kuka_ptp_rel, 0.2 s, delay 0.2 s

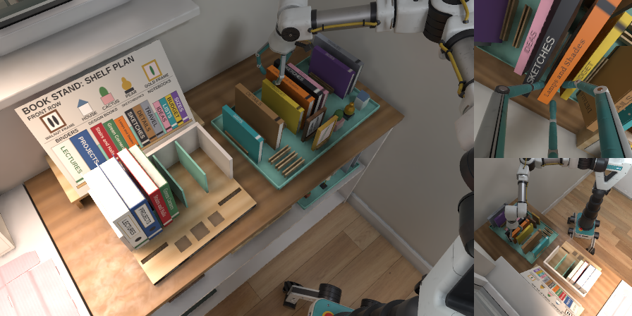R joints 100 79 -113 90 84 -69 -47, 527 -636 144, 13 -9 -99, 49 87 -2, 44, tips 0 -28 200, 25 14 200, -24 14 199. Torso joints 404. Base. Camera 350 214 1007, 18 -49 -85, -94 -34 0

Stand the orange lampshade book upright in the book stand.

GRIP(10.6)
SET_thumb({thumb_x 0.0, thumb_y 11.6, thumb_z -5.3})
SET_index({index_x -15.0, index_y -8.8, index_z -6.9})
SET_middle({middle_x 15.4, middle_y -8.8, middle_z -6.4})
